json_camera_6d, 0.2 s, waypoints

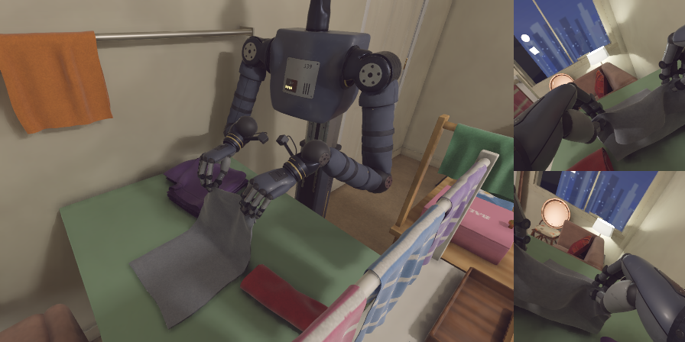R -131 47 791, -18 98 10, -69 -6 -72, 0, tips 20 44 122, 22 60 127, 3 54 124, -13 50 122, -28 51 109. L -21 94 696, -48 79 39, 68 5 73, 0, tips 14 -45 121, 20 -61 126, 3 -60 126, -12 -53 121, -28 -55 109. Base. Camera 1441, 3 -85 -53
{"right": {"position": [-0.131, 0.047, 0.791], "rotation": [0.704, 0.198, -0.682, -0.687, -0.057, -0.725], "gripper": 0.000, "thumb": [0.020, 0.044, 0.122], "index": [0.022, 0.060, 0.127], "middle": [0.003, 0.054, 0.124], "ring": [-0.013, 0.050, 0.122], "little": [-0.028, 0.051, 0.109]}, "left": {"position": [-0.021, 0.094, 0.696], "rotation": [-0.553, -0.611, 0.566, 0.684, 0.055, 0.727], "gripper": 0.000, "thumb": [0.014, -0.045, 0.121], "index": [0.020, -0.061, 0.126], "middle": [0.003, -0.060, 0.126], "ring": [-0.012, -0.053, 0.121], "little": [-0.028, -0.055, 0.109]}, "base": [0.000, 0.000, 0.000]}

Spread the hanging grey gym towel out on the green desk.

{"right": {"position": [-0.117, 0.058, 0.813], "rotation": [0.682, 0.203, -0.703, -0.726, 0.067, -0.685], "gripper": 0.000, "thumb": [0.019, 0.064, 0.112], "index": [0.020, 0.040, 0.119], "middle": [0.004, 0.048, 0.122], "ring": [-0.013, 0.050, 0.122], "little": [-0.028, 0.052, 0.109]}, "left": {"position": [-0.005, 0.109, 0.722], "rotation": [-0.576, -0.611, 0.544, 0.726, -0.075, 0.684], "gripper": 0.000, "thumb": [0.018, -0.063, 0.112], "index": [0.020, -0.044, 0.119], "middle": [0.004, -0.050, 0.121], "ring": [-0.012, -0.053, 0.121], "little": [-0.028, -0.055, 0.109]}, "base": [0.000, 0.000, 0.000]}
